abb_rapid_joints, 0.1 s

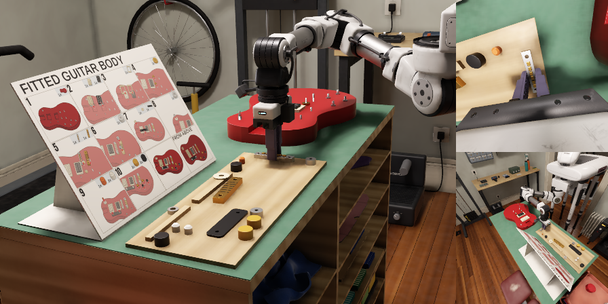R joints 39 104 -80 128 -73 88 90, 564 169 904, 0 0 -100, 0 -100 0, 15. Torso joints 551. Base. Camera 70 1304 1335, 45 -83 -32, -89 -46 -5
MoveAbsJ [39.1,104.3,-80.4,128.2,-72.7,88.4,90.2], vmax, fine, tool0;
g_MoveTo 14.9;
Set_torso [551.2];
Set_base [0.0,0.0,0.0];

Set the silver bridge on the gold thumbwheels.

MoveAbsJ [41.9,105.4,-76.9,127.6,-69.8,90.6,87.6], vmax, fine, tool0;
g_MoveTo 7.8;
Set_base [-0.1,-0.1,0.0];
